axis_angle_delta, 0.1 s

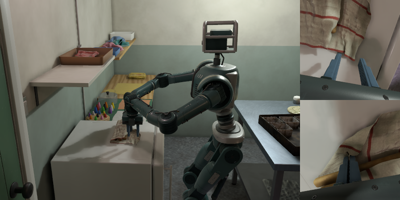R 530 15 14, 0 -1 -100, -1 100 -1, 2. L 481 188 65, 0 -9 -100, -100 -5 1, 39. Base. Camera 203 1672 773, 12 -94 -32, -99 -12 0

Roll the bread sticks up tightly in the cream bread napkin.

right position: -0.2 -0.2 0.4; gripper: 0.3
left position: 0.0 0.0 0.0
base: 0.0 0.0 0.0
